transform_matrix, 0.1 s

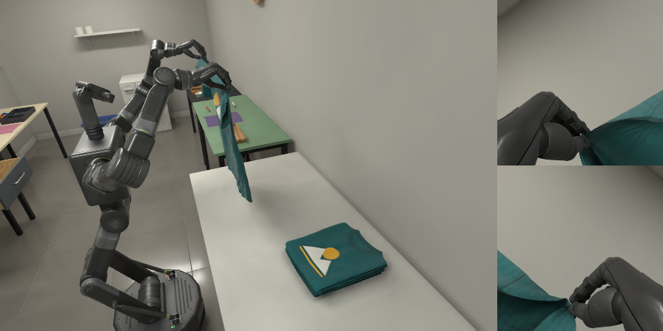R 522 -238 1546, 74 11 -67, 66 10 74, 0, tips 16 37 125, 21 50 126, 8 49 126, -11 42 119, -28 49 109. L 518 247 1571, 73 -15 -66, -65 13 -75, 0, tips 15 -40 125, 22 -51 126, 4 -49 126, -12 -47 122, -28 -49 109. Base. Camera 317 -1280 1817, 21 84 -50, 96 -28 -7
right matrix: -0.147 0.660 0.736 0.522 0.989 0.100 0.108 -0.238 -0.002 0.744 -0.668 1.546; gripper: 0.000; thumb: 0.016 0.037 0.125; index: 0.021 0.050 0.126; middle: 0.008 0.049 0.126; ring: -0.011 0.042 0.119; little: -0.028 0.049 0.109
left matrix: -0.201 -0.651 0.732 0.518 -0.980 0.132 -0.152 0.247 0.002 -0.748 -0.664 1.571; gripper: 0.000; thumb: 0.015 -0.040 0.125; index: 0.022 -0.051 0.126; middle: 0.004 -0.049 0.126; ring: -0.012 -0.047 0.122; little: -0.028 -0.049 0.109
base: 0.000 0.000 0.000

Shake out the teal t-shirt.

right matrix: -0.149 0.667 0.730 0.500 0.989 0.101 0.110 -0.239 0.000 0.738 -0.674 1.499; thumb: 0.020 0.079 0.102; index: 0.018 0.027 0.114; middle: 0.005 0.037 0.119
left matrix: -0.205 -0.656 0.726 0.497 -0.979 0.134 -0.155 0.247 0.004 -0.743 -0.670 1.525; thumb: 0.020 -0.080 0.102; index: 0.018 -0.027 0.114; middle: 0.005 -0.037 0.119; little: -0.027 -0.050 0.109
